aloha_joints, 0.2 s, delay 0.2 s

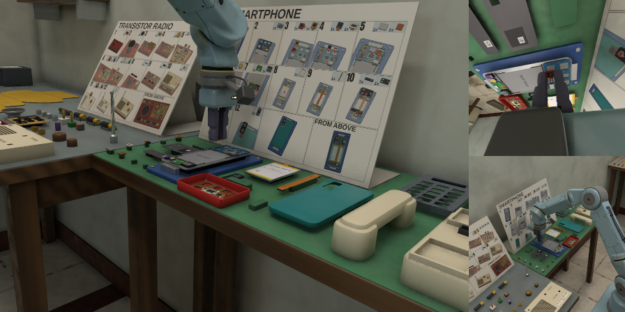R joints 25 39 29 90 -40 66 -98, 613 -68 52, 0 0 -100, 100 0 0, 11. Torso joints 389. Camera 104 -597 222, 70 66 -28, 69 -72 4
[0.437, 0.685, 0.498, 1.565, -0.692, 1.155, -1.713, 0.15, 0.389]

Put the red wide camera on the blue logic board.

[0.440, 0.703, 0.490, 1.574, -0.694, 1.123, -1.702, 0.12, 0.389]
